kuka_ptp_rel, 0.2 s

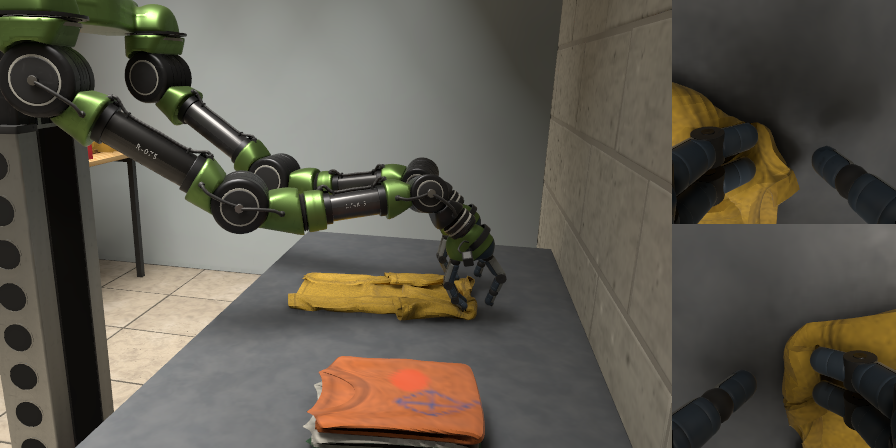R joints -13 50 48 -13 -50 -159, 832 -73 839, 17 4 -98, -98 7 -17, 33, tips 0 -26 146, 12 24 147, -12 25 147. L joints -12 48 52 -13 -51 -159, 828 82 840, 18 -4 -98, 98 8 18, 33, tips 0 26 145, 12 -24 146, -12 -24 147. Torso joints 508. Base. Camera 677 -1136 1268, -11 96 -26, 99 12 1

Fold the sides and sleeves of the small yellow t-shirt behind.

R: PTP_REL {A1 -0.13, A2 -0.60, A3 3.46, A4 -0.22, A5 -2.53, A6 0.02}
R: GRIP(34.8)
R: SET_index({index_x 0.0, index_y 1.7, index_z 0.0})
L: PTP_REL {A1 -0.10, A2 0.14, A3 2.10, A4 -0.13, A5 -2.36, A6 0.10}
L: GRIP(35.8)
L: SET_thumb({thumb_x 0.0, thumb_y 1.3, thumb_z 0.0})
L: SET_index({index_x 0.0, index_y -1.0, index_z 0.0})
L: SET_middle({middle_x 0.0, middle_y -2.6, middle_z 0.0})
